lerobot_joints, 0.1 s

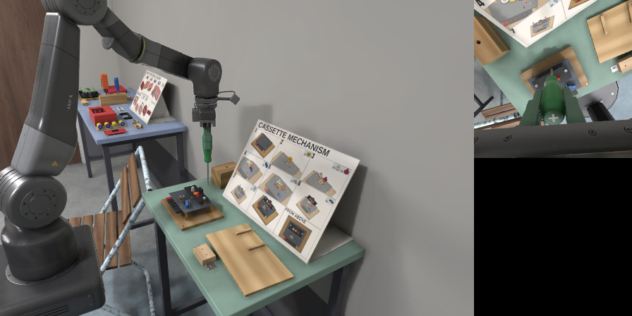R joints -22 30 81 0 69 -137, 542 124 243, 0 0 -100, -36 -93 0, 27. Torso joints 483. Camera 165 -759 607, 44 80 -40, 88 -47 2
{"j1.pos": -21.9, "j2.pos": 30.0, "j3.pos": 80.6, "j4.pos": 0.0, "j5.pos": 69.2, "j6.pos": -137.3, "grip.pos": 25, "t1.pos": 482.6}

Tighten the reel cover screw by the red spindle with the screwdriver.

{"j1.pos": -20.4, "j2.pos": 27.4, "j3.pos": 86.2, "j4.pos": 0.0, "j5.pos": 65.7, "j6.pos": -161.3, "grip.pos": 14, "t1.pos": 482.6}
